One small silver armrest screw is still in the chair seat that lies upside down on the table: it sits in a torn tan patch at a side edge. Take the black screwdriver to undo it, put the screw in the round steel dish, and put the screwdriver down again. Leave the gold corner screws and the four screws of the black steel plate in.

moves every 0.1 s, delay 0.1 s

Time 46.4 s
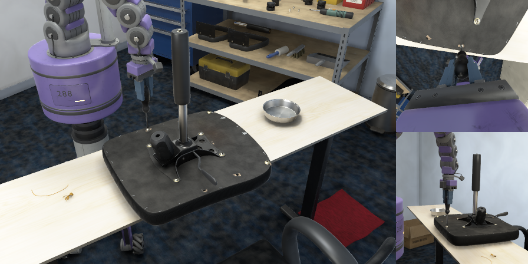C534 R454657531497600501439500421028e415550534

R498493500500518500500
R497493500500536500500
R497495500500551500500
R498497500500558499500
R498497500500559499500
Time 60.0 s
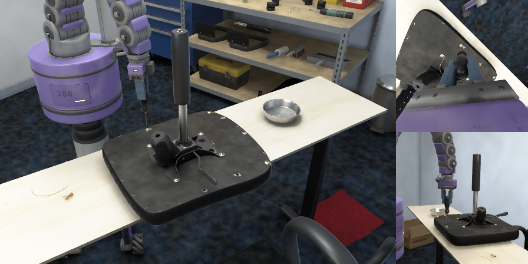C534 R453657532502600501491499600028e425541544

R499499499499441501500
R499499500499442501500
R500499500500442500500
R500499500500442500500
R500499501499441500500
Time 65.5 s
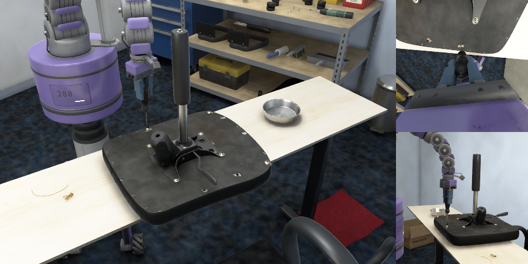C534 R453657531499600501433500426028e445551571

hold
R499500501500488500500
R499500501500474500500
R500500502499459500500
R499500503499447500500
R499499503500441500500
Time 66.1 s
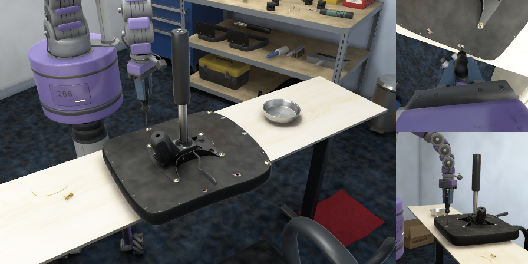C534 R454657531498600499473499404028e445548570

R498499502501441500500
R498499502500441500500
R497499503500441500500
R497499502501442500500
R498499501501442501500
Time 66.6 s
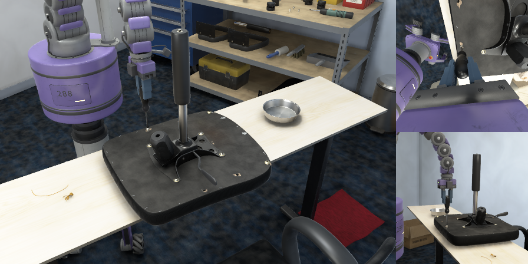C534 R453657532500600497574498432028e440542563

R498499501501442501500
R497499502500441501500
R497499501500441501500
R497499501500441501500
R497499500500442501500
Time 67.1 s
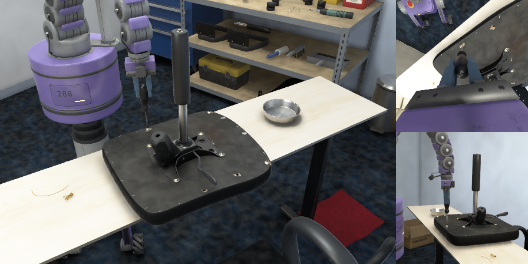C534 R453657532502600498594499534028e433540554

R497499500500441502500
R498499500500441502500
R497499500500442501500
R498499499500442501500
R498499499500441501500
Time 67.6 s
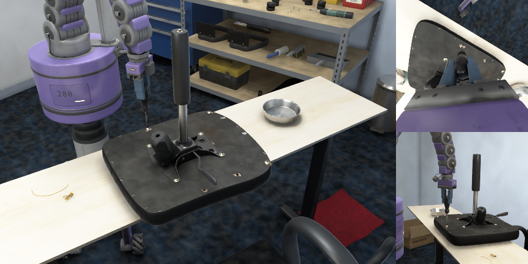C534 R453657532502600500513500599028e427540546

R499499499500441501500
R499499499499442501500
R499499499500442501500
R499499499500441500500
R499499500499441500500
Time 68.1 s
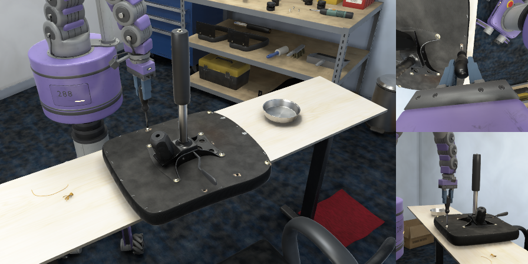C534 R453657531500600502418499557028e420543539

R500499501499442500500
R500499501499442500500
R500499500500442500500
R500499501500441500500
R500499501500445500500
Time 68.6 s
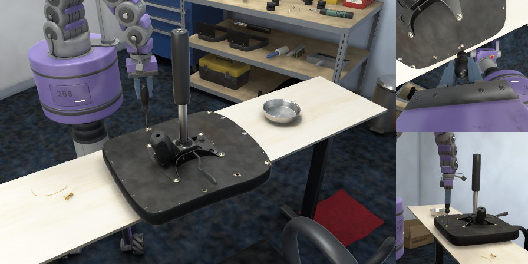C534 R454656531498600501412499453028e415548535

R499499501500466500500
R499499501500487499500
R499499501500498499500
R499499501
R499499501500502500500
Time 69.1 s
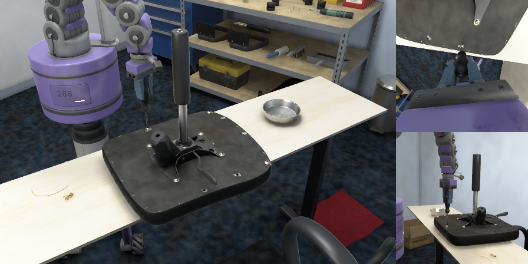C534 R454656531499600500439499421028e414549535

R499495501500508500500
R499492500500518500500
R498492500500535499500
R498495500500550499500
R498498501500558500500
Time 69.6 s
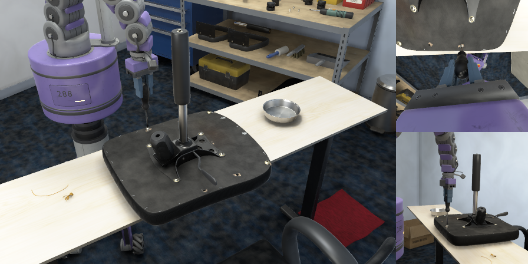C534 R454654531499600501413500450028e415546536

R498499501500560500500e510493505
R497498501500559500500
R497498502500559500500
R498498502500560500500
R498498502500559500500
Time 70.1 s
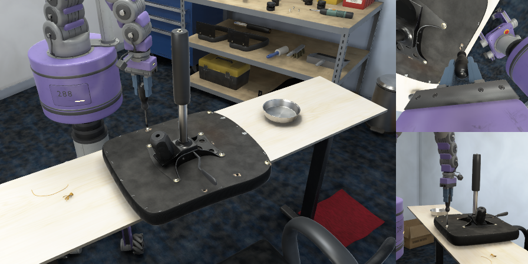C534 R453654531500600501417499555028e421541540

R497498502500559499500
R498498502500559499500
R498498502500559500500
R499498502500560500500
R500498503500559500500
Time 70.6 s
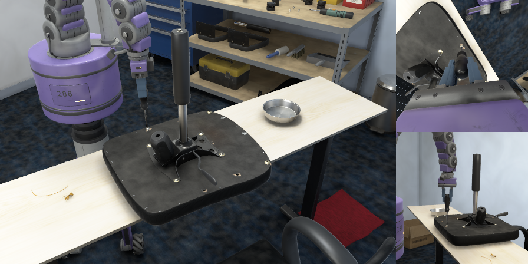C534 R452655532501600501512499599028e427539548

R500498502500559499500
R501498502500559499500
R501498502500559500500
R500498501500559500500
R500498501500559499500
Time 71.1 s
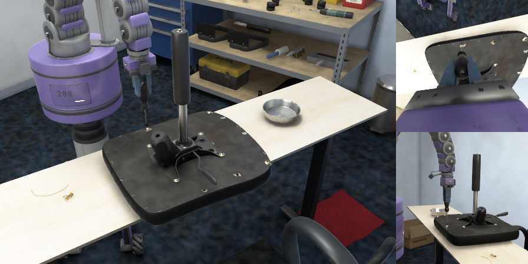C534 R453654532500600500594500533028e434539556

R500498501500559499500
R501499501500559500500
R501499501501559500500
R500499501501559499500
R500498500500559499500
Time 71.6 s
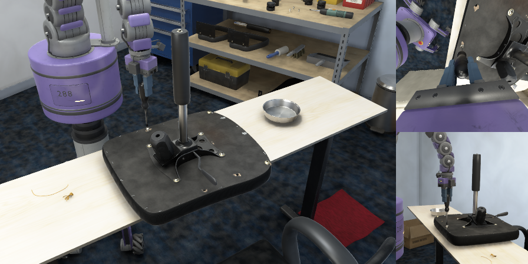C534 R453654532500600499572500430028e440542564

R499499500500559500500
R499499499500559500500
R499499499500559500500
R498500500501559500500
R498500499500555500500
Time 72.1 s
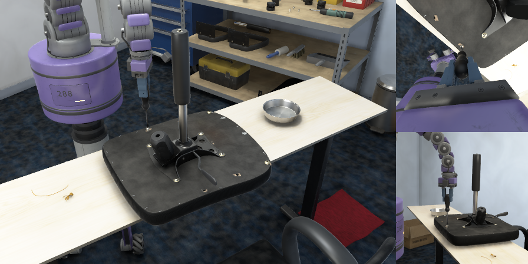C534 R454654531499600499470499405028e445548572

R499500500500535500500
hold
R499498501500502499500
hold
hold
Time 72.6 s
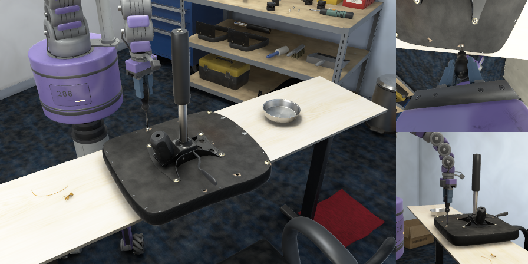C534 R453655531499600500433500426028e445550572

R500499500
R500501500
R499503501
R499503501
R499501501
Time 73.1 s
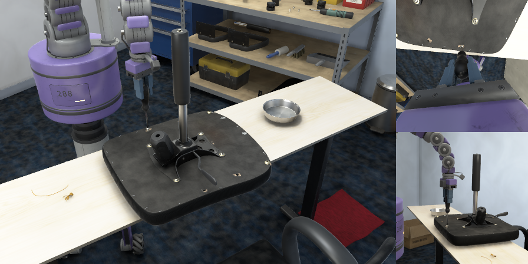C534 R453656531499600500433499426028e445550572

R499500501
hold
hold
R499500501500487500500
R499500501500473500500
